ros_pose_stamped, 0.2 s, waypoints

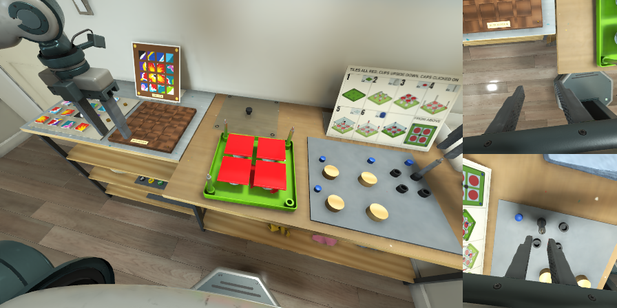R 615 -601 163, 0 1 -100, -100 0 0, 30. L 430 388 258, 0 0 -100, 0 -100 0, 60. Base. Camera 130 12 589, 64 11 -76, 17 -99 0
right_pose: {position: {x: 0.6153, y: -0.6006, z: 0.1634}, orientation: {x: -0.706, y: 0.708, z: 0.004, w: 0.004}}
right_gripper: {position: 0.0296}
left_pose: {position: {x: 0.4305, y: 0.3876, z: 0.2578}, orientation: {x: 1.000, y: -0.001, z: 0.001, w: 0.001}}
left_gripper: {position: 0.0601}
base: {forward: 0.0000, left: 0.0000, turn_left: 0.000}

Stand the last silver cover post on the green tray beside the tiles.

right_pose: {position: {x: 0.6129, y: -0.6150, z: 0.1545}, orientation: {x: -0.706, y: 0.708, z: 0.000, w: 0.000}}
left_pose: {position: {x: 0.4307, y: 0.3877, z: 0.2577}, orientation: {x: 1.000, y: -0.001, z: 0.001, w: 0.001}}
